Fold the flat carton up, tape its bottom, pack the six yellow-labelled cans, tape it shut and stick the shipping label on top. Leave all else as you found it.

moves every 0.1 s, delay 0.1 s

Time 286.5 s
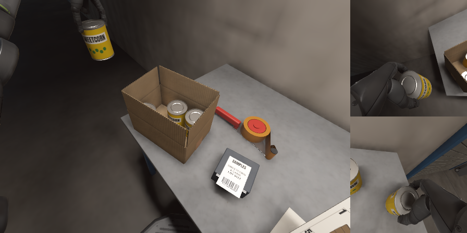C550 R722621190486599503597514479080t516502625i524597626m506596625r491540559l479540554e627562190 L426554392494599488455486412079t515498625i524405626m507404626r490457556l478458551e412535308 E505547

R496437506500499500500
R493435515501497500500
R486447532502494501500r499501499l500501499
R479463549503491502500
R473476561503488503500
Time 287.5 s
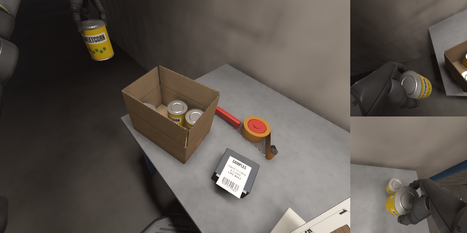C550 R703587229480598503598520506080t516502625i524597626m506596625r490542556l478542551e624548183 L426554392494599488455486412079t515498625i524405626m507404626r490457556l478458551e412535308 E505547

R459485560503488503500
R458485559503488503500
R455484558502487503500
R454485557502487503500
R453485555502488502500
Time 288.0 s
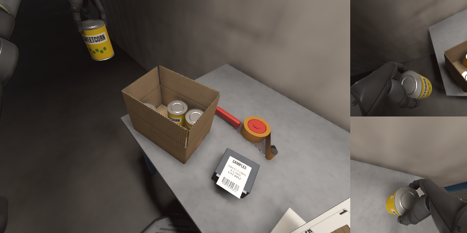C550 R681580261475597501593524529080t516502625i524597626m506596625r490542556l478542551e627547189 L426555392494599488455486412079t516498625i523405625m506404626r490457556l478458551e412535308 E505547

R451485553502488502500
R449485550501488502500
R447485549501488502500 Lt501468497
R459487537501491501500
R479492518
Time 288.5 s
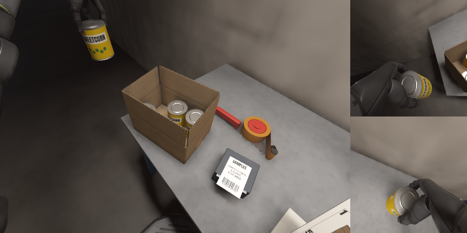C550 R659575284472596498585525546080t515502625i524597626m506596625r490542556l478542551e631547199 L426555392494599488455486412079t516498625i523404625m506404626r490457556l478458551e412535308 E505547

hold
hold
hold
hold
R495495502501499500500 Lt500469498
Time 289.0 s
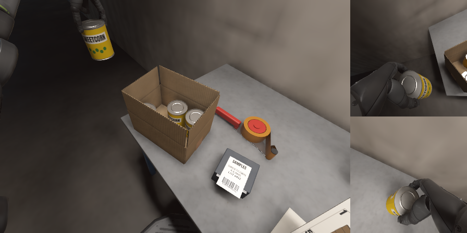C550 R656575286472596498584525547080t515502625i524597626m506596625r490542556l478542551e632548202 L426554392494599488455486412079t516498625i523404625m506404626r490457556l478458551e412535308 E505547

R478492517501495501500
R458488534501491501500
R443486544500488501500
R440485544500488500500
R439485541500488500500
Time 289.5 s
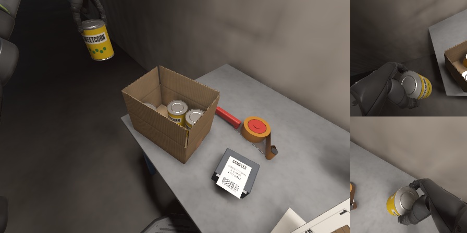C550 R640571299472596495578526557079t515502625i524596626m506596625r490542556l478542551e634549212 L426555392494599488455486412079t515498625i523405626m506404626r490457556l478458551e412535308 E505547

R439485539501488500500
R437486537501488500500i497483501m501485499r500501500e498504557
R436486535501488500500e494501558
R434486534501488500500e489499560
R434486532500488500500e485499560
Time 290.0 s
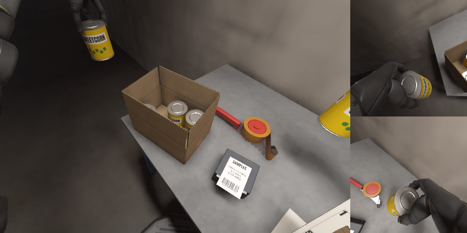C550 R607565319474596490563525573079t515502625i523596626m506596625r490543556l478542551e633552244 L426554392494599487455486412079t515498625i523405626m506404626r490457556l478458551e412535307 E505547

R433486530500488500500e481493557
R433487528501488499500e479484550
R431488526501487499500e475479548
R431487524501488499500e472472544
R429488522501488498500e467475545
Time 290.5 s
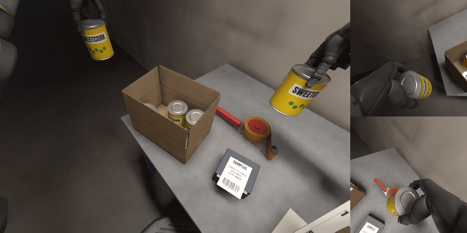C550 R574561333479596485547524585079t515502625i523596626m506596625r490543556l478542551e622544268 L426555392494599488455486412079t515498625i523405626m506404626r490457556l478458551e412535307 E505547

R429489520502488498500e463480544
R429491518501487498500e459478540
R429491516501487498500e458477535
R428491514502487498500e452480535
R428493511502487498500e449486533
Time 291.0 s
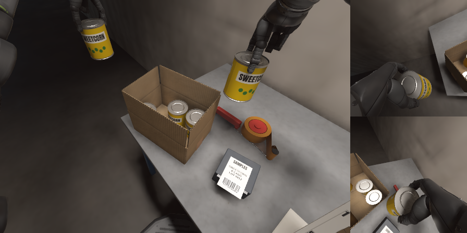C550 R539557342487598482529521594079t515502625i523596626m506596625r490543556l478542551e602533287 L426554392494599487455486412079t515498625i523405626m506404626r490457556l478458551e412535307 E505547

R428495508502487497500e446489530
R427498506503487497500e445492526
R427500504503487497500e442495523
R427501503503486497500e440493518
R428503501503486497500e438494514
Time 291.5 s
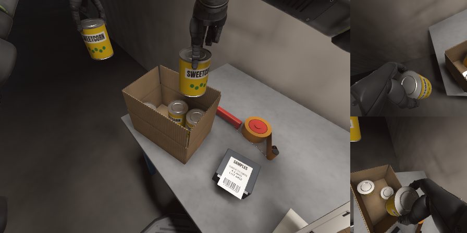C550 R503558345496599484508517598079t515502625i523596626m506596625r490543556l478542551e574529299 L426554392494599488455486412079t515498625i523405626m506404626r490457556l478458551e413535307 E505547

R433502500503487497500e442498509
R456500499502492499500e461498504
R483498499
R502497499501500501500
R505497499
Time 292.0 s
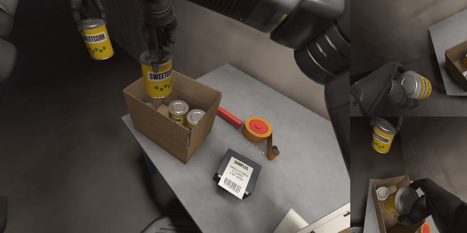C550 R485559345501599486496514599079t516502625i523596626m506596625r490543556l478542551e559527302 L427554392494599487455486412079t515498625i523405626m506404626r490457556l478458551e414535307 E505547

hold
R501508496
R501529492
R503548488
R505555488
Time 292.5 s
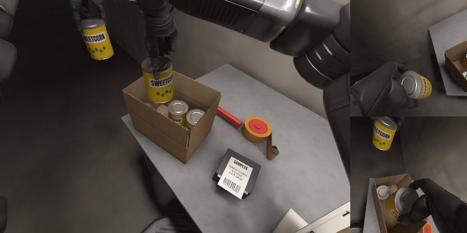C550 R485567344501599486496514599079t516502625i523596626m506596625r490543556l478542551e561530302 L426554392494599488455486412079t515498625i523405626m506404626r490457556l478458551e413535307 E505547

R504551489
R503548492e504525504
R501545494e502523503
R501543497e502522502
R501542498e500523502
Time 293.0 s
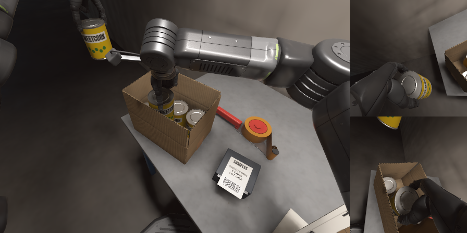C550 R486595341500599486496514599079t516502625i523596626m506596625r490543556l478542551e565546305 L426554392494599488455486412079t515498625i523405626m506404626r490457556l478458551e413534307 E505547

R501541499e499523501
R501540499e498523501
R501539499e498523500
R501534498e498520500
R501524498e499516499
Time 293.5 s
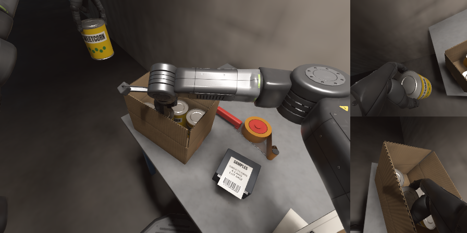C550 R486614341501599486496514599079t516502625i523596626m506596625r490543556l478542551e565555305 L426554392494599487455486412079t515498625i523405626m506404626r490457556l478458551e413535307 E505547

R501516498e497509500 Lt503469498i498520501
R501513499
R501509499
hold
hold
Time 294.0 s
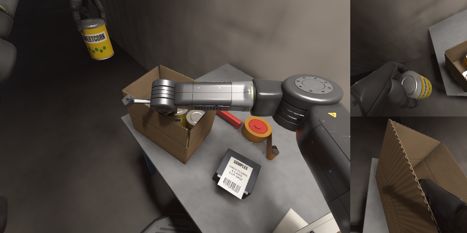C550 R486623341500599486496514599079t516502625i523596626m506596625r490543556l478542551e564561305 L426554392494599487455486412079t516498625i523405626m506404626r490457556l478458551e413535307 E505547

Rt499529499i499484501m501486500
hold
R501500499t500522500i499488501m501490500 Lt501469498
Rt501507501i499496501m500496500
R501500498t502500500i499501500m499500500
Rt501499500i500502500m500501500
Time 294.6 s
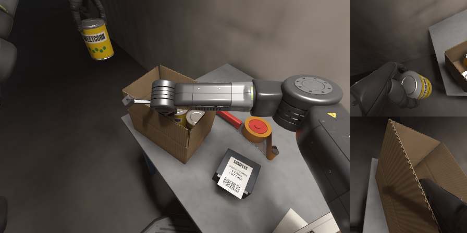C550 R486623341500599487496513599080t515501625i524596626m506596626r490543556l478542551e564561305 L426554392494599488455486412079t515498625i523405626m506404626r490457556l478458551e413534307 E505547

Rt501499500i500502500m500502500
Rt500499500i500502500m500503500
Rt500498501i500502500m500503500
Ri500501500
R501497499
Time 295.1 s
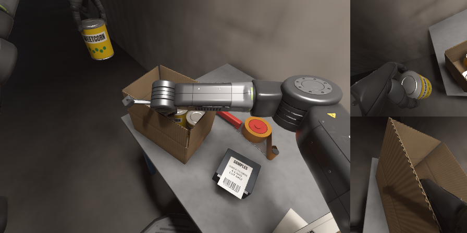C550 R486623341500599486496514599088t515497625i523600626m506599626r490543556l478542551e564561305 L426554392494599487455486412079t515498625i523405626m506404626r490457556l478458551e413534307 E505547

R501488499t502500500i500499500
R501476499
R500461500 Lt500469498
R500451501e499473501
R501443503e499467500
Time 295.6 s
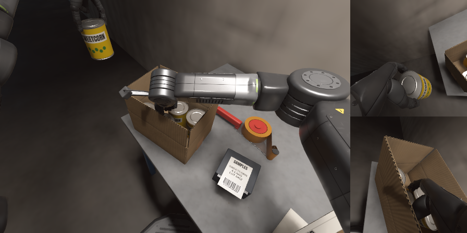C550 R486611341500599486496514599088t516497625i523599626m506600626r490543556l478542551e565554305 L426554392494599487455486412079t514498625i523405626m506404626r490457556l478458551e413534307 E505547

R503439503t500498500r500499502l500499501 L502496497
R513439500499502501500t499498499i500501500r500497503l501497503 L504495496500501500500
R525443495498503502500t499498499r500498506l500498504 L506492494
R545458488497506504500t499499499r500499504l501498506 L511488491500503500500
R560474481496508505500t500499500r500500503e557493483 L515485487501504500500
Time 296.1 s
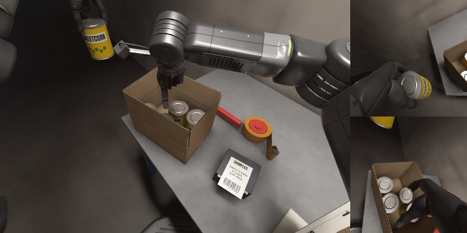C550 R494584341497599485500515599091t515495625i523600626m506600626r490540561l478540555e573542303 L428553390494599487454486412079t514498625i523405626m506404626r490457556l478458551e413534307 E505547

R571487477495511506500r500500502l501500504e565502477 L517486485500505500500
R572491475494511506500r500500502l500500502e565505471 L517487484500505500500t503469498
R572494473494512506500r500500502l500500502e563507465 L518489485500505500500
R570495473494512506500r500500502e562507458 L518490485500506500500
R571496472494513506500r500500502 L518491485500506500500
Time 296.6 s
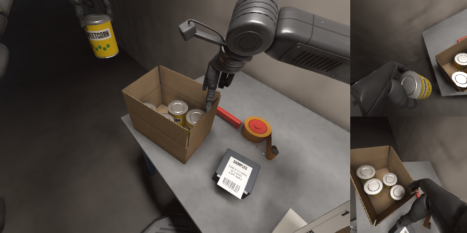C550 R528579329483596478516524596092t515493625i523600626m506600626r490540564l479539559e605543288 L436548384493599488446486417079t515498625i523405626m506404626r490457556l478458551e409535306 E505547

R571497472494513506500 L518490484500506500500
R571498472495513505500 L519491483500506500500
R571498472495514505500 L520492483500506500500
R571498471495514505500 L520493484500506500500
R569498471495514504500 L519493484500506500500
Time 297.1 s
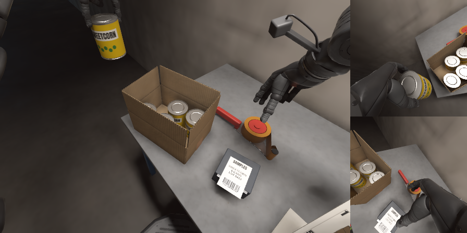C550 R561578317469592476535534587092t515493625i523600626m506600626r490540565l479539560e628548259 L445546377491599489438486423079t515498625i523405626m506404626r490457556l478458551e408536306 E505547

R569499471496514503500 L519494484500506500500
R568500470496515503500 L519495483500506500500
R568500469496515502500 L520495483500506499500
R567500470497515502500 L520495483500506499500
R567500470497515501500 L520496483500507500500
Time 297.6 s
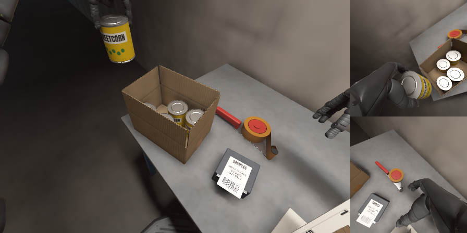C550 R595578303458589480553542574092t515493625i523600626m506600626r490540565l479539560e636551227 L455544370491599490430487430079t515498625i523405626m506404626r490457556l478458551e408538306 E505547

R567501469497516500500 L520497483500507500500
R567501468497516499500e496504457 L520497482500507500500e502500500
R566502468497516498500e494505463 L520498482500506500500e502500500
R565502469498516498500e494505469 L520498482500506500500e502500501
R565503468498516497500 L521499482499507499500
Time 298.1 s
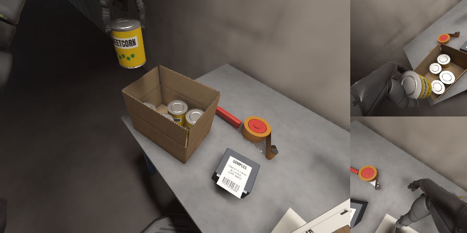C550 R628579289454588488571545555092t515493625i523600626m506600626r490540565l479539560e634553206 L465545362489599492423486438079t515498625i523405626m506404626r490457556l478458551e408539307 E505547

R565504468498516496500 L520499482499507499500
R565504467498516495500 L520500482500507500500
R564504467498516494500 L521500481500507500500
R564504467498516493500e496501489 L522501481500508500500
R563506467497516491500e497501492 L522502481500508500500
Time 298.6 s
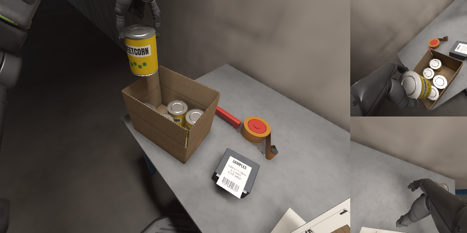C550 R660582274458591497586540532092t515493625i523600626m506600626r490540565l479539560e631552197 L476546354488599493416486448079t515498625i523405626m506404626r490457556l478458551e411540309 E505547

R562507467497516490500e498500495 L522503481500507500500
R562507467498516489500e499498497 L523504480500507499500
R562509466498515489500e500500500 L523505480500508499500
R561510466498515487500 L524506480500508500500
R560513466497515485500 L524509479500508500500
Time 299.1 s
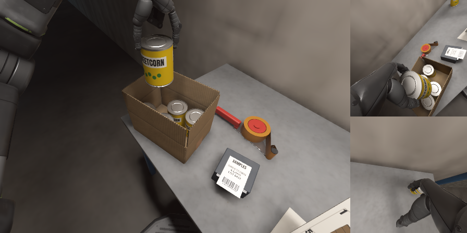C550 R692587257474596503596526506092t515493625i523600626m506600626r490540566l479539560e630552196 L487549345487599495410486459079t515498625i523405626m506404626r490457556l478458551e415543311 E505547

R558516465496515483500 L526513478500509500500
R556519464496514481500 L527515477500509500500
R554522463496514480500 L528517477500509500500e514508505
R550522465496513480500 L527518477499509500500e513508504
R532514478498508486500 L517511485499506499500
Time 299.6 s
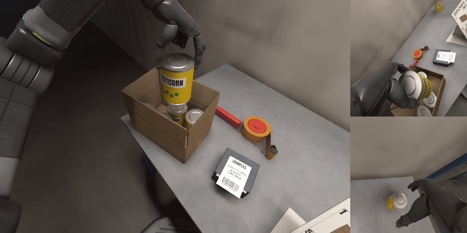C550 R720597239503600499598497482092t515493625i523600626m506600626r490540566l479539560e630552197 L501558334486599496405486473079t515498625i523405626m506404626r490457556l478458551e420547313 E505547

R513504492499503493500
L498498500
L497497500
Lt501468497i499519500
hold
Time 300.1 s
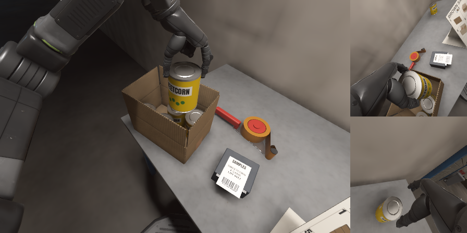C550 R724599237509600498597491479092t515493625i523600626m506600626r490540566l479539560e631552197 L503560333487599496404486476079t515498625i523405626m506404625r490457556l478458551e421548313 E505547

hold
R499500501 L498497501501500500500
R499499502 L497498502
Lt501470498i498519501
hold
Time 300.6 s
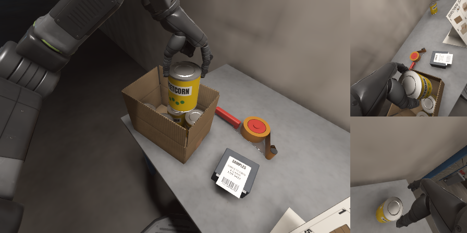C550 R724599238509600498597491479092t515493625i523600626m506600626r490540566l479539560e631552198 L502560333487599497404486476079t515498625i524405625m507404625r490457556l478458551e421548313 E505547

hold
R499500500t500499500i500501500m500502500 L499501499
R499507500t500494499i500506499m500506500 L499518496
R499515500 L499539492
R498520499t500496499 L500552490
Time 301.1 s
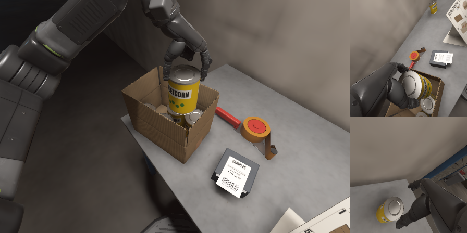C550 R724602238509600498597491479096t515489623i524605625m506605626r490540566l479539560e631552198 L502567332487599497404486475079t515498625i524405626m507404625r490457556l478458551e419553313 E505547

R498520500 L501553491
R498518500 L500550493
R499516500 L500547495
R499513499 L499543497
R499512500 L499541499e494520494
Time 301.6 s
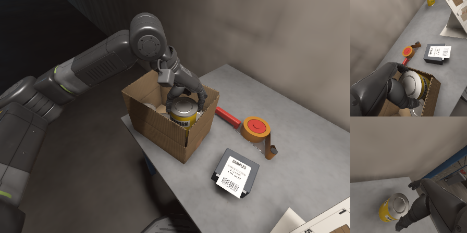C550 R724612238509600498597491479096t515488623i524606624m506606626r490540566l479539560e631553199 L503593329486599497404486475079t515498625i524405626m507404625r490457556l478458551e415568310 E505547

R499511500 L499540500e495519494
R498511500 L499541500e496520494
R498511500 L499541500e498521493
R498511500 L499538500e498520493
R499512499 L499531499e499515494
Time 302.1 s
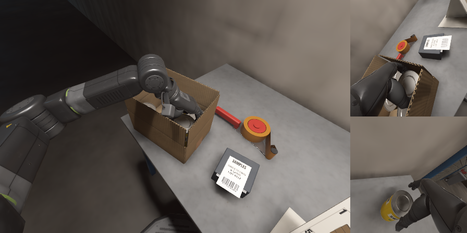C550 R724618238509600498597491479096t515488623i524606624m506606626r490540566l479539560e631553200 L503614329486599497404486475079t515498625i524405626m507404625r490457556l478458551e412578306 E505547

R499513500 L499523499
R499513500 L500516500
R499512500 L499512500
R499508499 L499507500
hold
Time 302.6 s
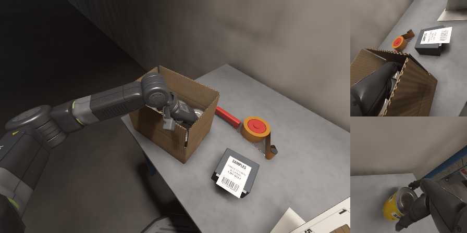C550 R724624238509600498597491479096t515488623i524606624m506606626r490540566l479539560e632554202 L503622329487599497404487475079t515498625i524405626m507404625r490457556l478458551e412582305 E505547

hold
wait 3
R499498501
R498498502
hold
hold
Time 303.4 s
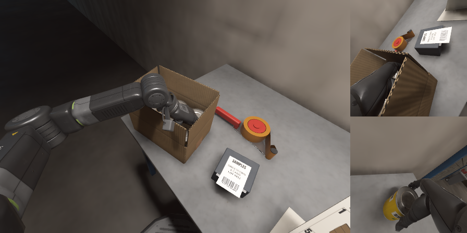C550 R724625238509600498597491479096t515488623i524606624m506606626r490540566l479539560e632554203 L503622329487599497404487475079t515499625i524405626m507404625r490457556l478458551e412583305 E505547

hold
L499498501500500500500
hold
Lt502470498m500514499
R499498500
hold
L499498500
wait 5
